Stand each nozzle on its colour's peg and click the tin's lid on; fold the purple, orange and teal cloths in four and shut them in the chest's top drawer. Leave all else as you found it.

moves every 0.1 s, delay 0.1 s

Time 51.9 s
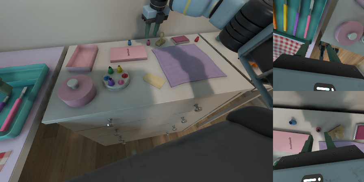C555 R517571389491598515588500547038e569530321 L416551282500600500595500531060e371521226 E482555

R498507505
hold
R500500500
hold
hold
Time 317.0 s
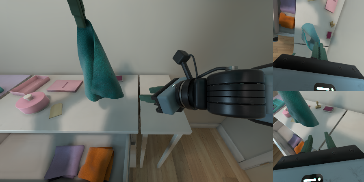C542 R508562315441557558570500571040e618537281 L464513330485594530499469595003e413494277 E500542

hold
hold
hold
hold
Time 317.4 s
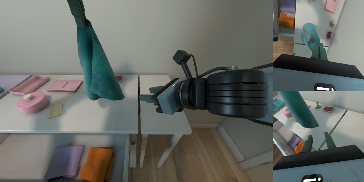C542 R508562315441557558570500571040e618537281 L464513330485594530499469595003e413494277 E500542

hold
hold
hold
hold
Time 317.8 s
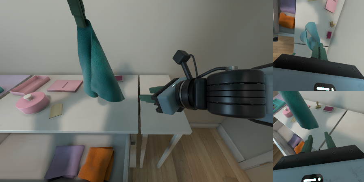C542 R508562315441557558570500571040e618537281 L464513330485594530499469595003e413494277 E500542

hold
hold
hold
hold
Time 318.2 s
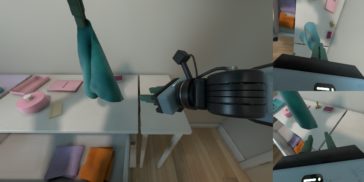C542 R508562315441557558570500571040e618537281 L464513330485594530499469595003e413494277 E500542

hold
hold
hold
hold
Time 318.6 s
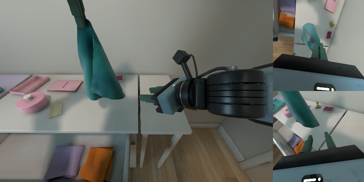C542 R508562315441557558570500571040e618537281 L464513330485594530499469595003e413494277 E500542

hold
hold
hold
hold
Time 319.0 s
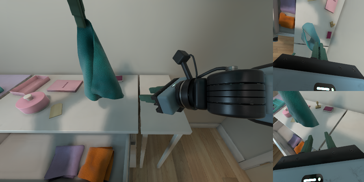C542 R508562315441557558570500571040e618537281 L464513330485594530499469595003e413494277 E500542

hold
hold
hold
hold
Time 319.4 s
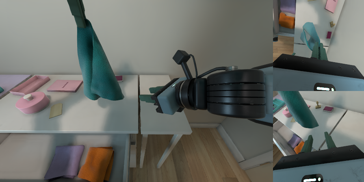C542 R508562315441557558570500571040e618537281 L464513330485594530499469595003e413494277 E500542

hold
hold
hold
hold
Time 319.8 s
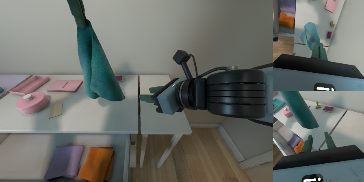C542 R508562315441557558570500571040e618537281 L464513330485594530499469595003e413494277 E500542

hold
hold
hold
hold
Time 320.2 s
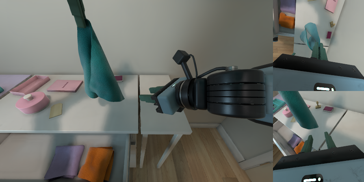C542 R508562315441557558570500571040e618537281 L464513330485594530499469595003e413494277 E500542

hold
hold
hold
hold
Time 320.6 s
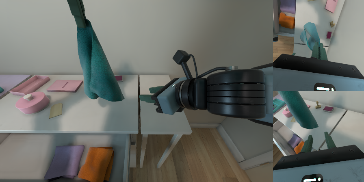C542 R508562315441557558570500571040e618537281 L464513330485594530499469595003e413494277 E500542

hold
hold
hold
hold
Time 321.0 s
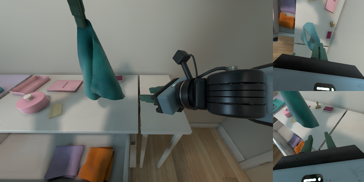C542 R508562315441557558570500571040e618537281 L464513330485594530499469595003e413494277 E500542

hold
hold
hold
hold
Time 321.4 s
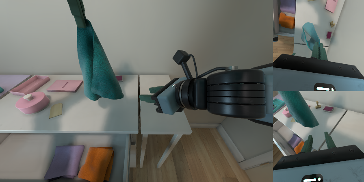C542 R508562315441557558570500571040e618537281 L464513330485594530499469595003e413494277 E500542

hold
hold
hold
hold
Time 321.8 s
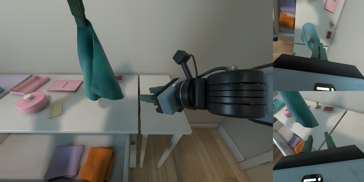C542 R508562315441557558570500571040e618537281 L464513330485594530499469595003e413494277 E500542

hold
hold
hold
hold
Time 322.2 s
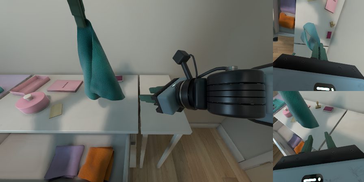C542 R508562315441557558570500571040e618537281 L464513330485594530499469595003e413494277 E500542

hold
hold
hold
hold
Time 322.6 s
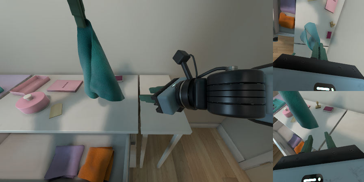C542 R508562315441557558570500571040e618537281 L464513330485594530499469595003e413494277 E500542

hold
hold
hold
hold
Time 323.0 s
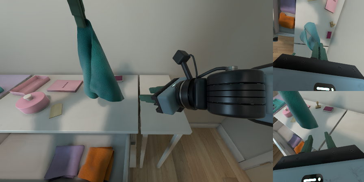C542 R508562315441557558570500571040e618537281 L464513330485594530499469595003e413494277 E500542

hold
hold
hold
hold
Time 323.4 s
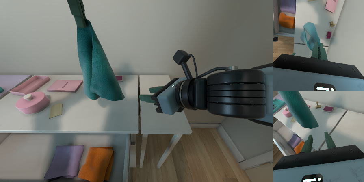C542 R508562315441557558570500571040e618537281 L464513330485594530499469595003e413494277 E500542

hold
hold
hold
hold
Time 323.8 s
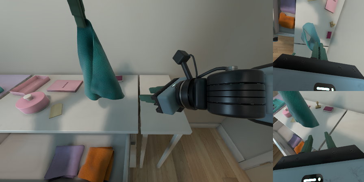C542 R508562315441557558570500571040e618537281 L464513330485594530499469595003e413494277 E500542

hold
hold
R499500500500501500496 L501500501501497499500
R499500501500502500500 L502500502501494497500
R499500502501503500500e496497503 L504501503501490496500
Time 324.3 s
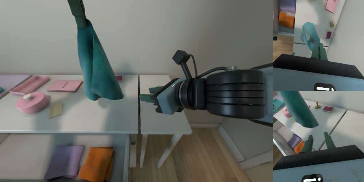C542 R508562315442557558571500570036e617537281 L465513330485594530496469595003e413494277 E500542

R499500502501503500500e495497503 L505501504501488496500
R499500501500503500500e497497503 L506501504501487496500
R499499502500503501500 L506500504501486495500
R498500502501503501500 L506501503500486495500
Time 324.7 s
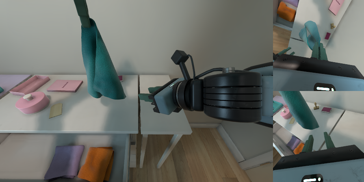C542 R508561316445556562574500567036e615536282 L467513332486595529474469591003e417493278 E500542

R498499502501503500500 L506501503500487495500
R498500502501503500500 L505501504501487495500
R499500502501503500500 L505501504501486495500
R499500502500503501500 L506501504501486495500
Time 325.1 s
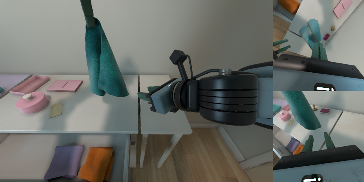C542 R507561317447555565577499563036e613536284 L469513334488596527454471584003e419493279 E500542

R499499502500503501500 L506501504501487495500e506497500
R499499502501503500500 L505501504501487495500
R498500502501503500500 L505501504501487495500
R498500502500504500500 L506501504500487495500
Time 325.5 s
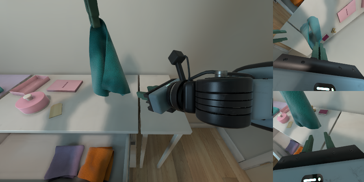C542 R506561318450554568580499560036e611536286 L472514336490596526437474573003e422493279 E500542

R499500502500503500500 L506501504500487495500
R499499502501503501500 L506501504501486495500
R499500501501503501500 L506501504501486495500
R499500501501503500500 L506501504501487495500
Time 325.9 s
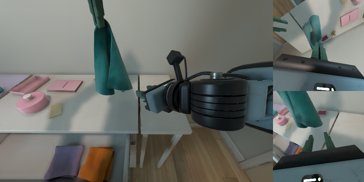C542 R506561318453553571583499556036e609536287 L474514337492597524421479558003e425493280 E500542

R498500502500503500500 L505501504501487495500
R498500502500503500500 L505500504500486495500
R499499502501503501500 L506500504500487495500
R499500502501503501500 L506501504501487495500
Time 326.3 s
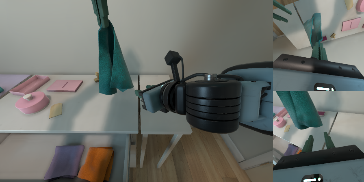C542 R505561319456552573585499552036e606536289 L477515339494597523410485541003e427494281 E500542

R499500501500503500500 L506501504501487495500
R499500502500503500500 L505501504501487495500
R499499502501504500500 L506501504501486495500
R498500502501504501500 L506500504500486495500
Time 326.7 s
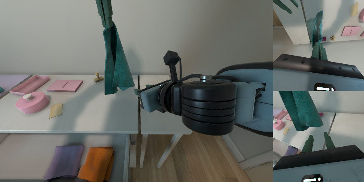C542 R505561320460552575588499548036e603536290 L479515341497597524403491522003e429494281 E500542

R498500502501503501500 L506500504500487495500
R499500502500503500500 L505501504501487495500
R499500501500503500500 L505501504501487496500
R499500501501503500500 L505500504501488496500
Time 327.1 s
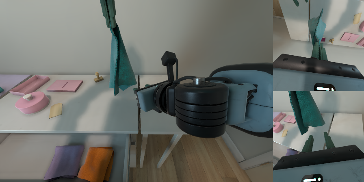C542 R504561321463551578590500543036e601536292 L482515343499597524400498503003e431494282 E500542

R500500502 L505500503501489496500
R499500501500502500500 L504501502500492497500
L502501502500495498500
L501500501500497499500
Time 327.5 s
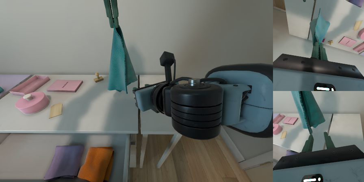C542 R504561321465550579591499541036e599536292 L483516344500597524400502491003e433494282 E500542

hold
hold
hold
hold
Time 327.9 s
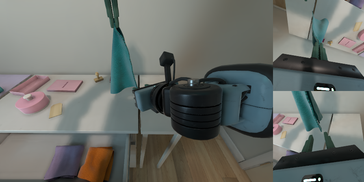C542 R504561321465550579591499541036e599536292 L483515344500597524401503489003e433494282 E500542

hold
hold
hold
hold
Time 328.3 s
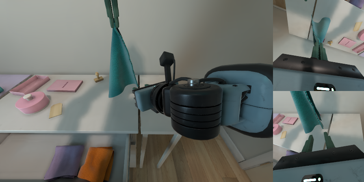C542 R504561321465550579591499541036e599536292 L483515344500597524401503490003e433494282 E500542

hold
hold
hold
hold
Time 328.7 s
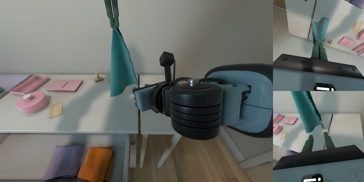C542 R504561321465550579591499541036e599536292 L483515344500597524401503490003e433494282 E500542

hold
hold
hold
hold
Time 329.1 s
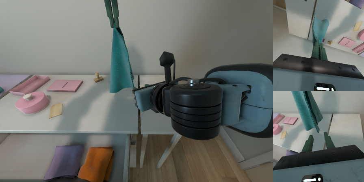C542 R504561321465550579591499541036e599536292 L483515344500597524401503490003e433494282 E500542

hold
hold
hold
hold
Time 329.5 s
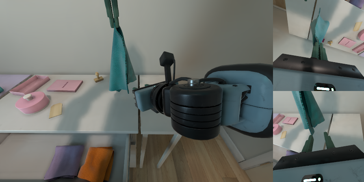C542 R504561321465550579591499541036e599536292 L483515344500597524401503490003e433494282 E500542

hold
hold
hold
hold
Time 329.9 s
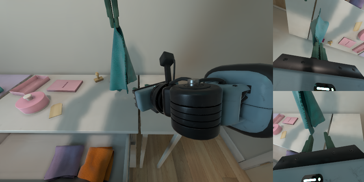C542 R504561321465550579591499541036e599536292 L483515344500597524401503490003e433494282 E500542

hold
hold
hold
hold
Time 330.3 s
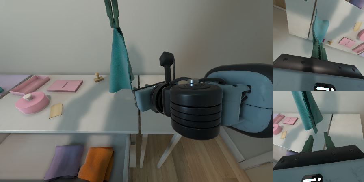C542 R504561321465550579591499541036e599536292 L483515344500597524401503490003e433494282 E500542

hold
hold
hold
hold
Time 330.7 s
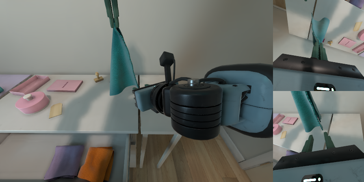C542 R504561321465550579591499541036e599536292 L483515344500597524401503490003e433494282 E500542

hold
hold
hold
hold
